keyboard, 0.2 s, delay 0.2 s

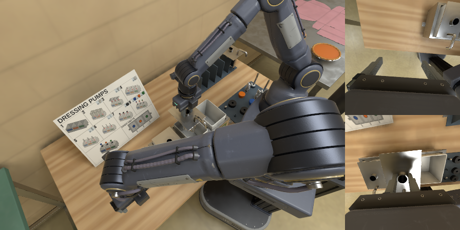R 29 677 463, 0 100 0, 77 0 64, 30. L -123 603 119, 0 100 0, 76 0 65, 110. Base. Camera 906, -4 83 55, 100 5 0

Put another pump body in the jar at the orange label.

R> d1 f5 s1 x14
